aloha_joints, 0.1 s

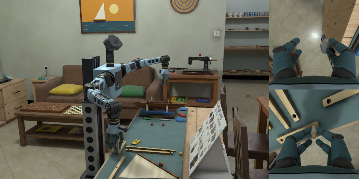R joints 104 93 -110 51 93 -85 70, 288 -738 46, 0 0 -100, -38 -92 0, 10, tips 19 -13 131, 19 13 131, -19 12 130, -19 -13 130. L joints 99 77 -85 102 -85 102 -64, 440 394 161, 0 0 -100, 1 -100 0, 74, tips 19 45 131, 19 -45 131, -19 -45 131, -19 45 131. Torso joints 610. Base. Camera 694 -2080 687, -21 95 -23, 98 21 -2
[1.720, 1.344, -1.484, 1.778, -1.488, 1.786, -1.116, 0.66, 0.019, 0.045, 0.131, 0.019, -0.045, 0.131, -0.019, -0.045, 0.131, -0.019, 0.045, 0.131, 1.821, 1.630, -1.917, 0.888, 1.618, -1.484, 1.220, 0.09, 0.019, -0.013, 0.131, 0.019, 0.013, 0.131, -0.019, 0.012, 0.130, -0.019, -0.013, 0.130, 0.610, 0.000, 0.000, 0.000]

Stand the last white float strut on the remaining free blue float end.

[1.720, 1.344, -1.484, 1.778, -1.488, 1.786, -1.116, 0.67, 0.019, 0.045, 0.132, 0.019, -0.045, 0.131, -0.019, -0.045, 0.131, -0.019, 0.045, 0.131, 1.821, 1.630, -1.918, 0.888, 1.618, -1.483, 1.220, 0.00, 0.019, -0.005, 0.128, 0.019, 0.000, 0.126, -0.019, 0.001, 0.126, -0.019, -0.002, 0.126, 0.610, 0.000, 0.000, 0.000]
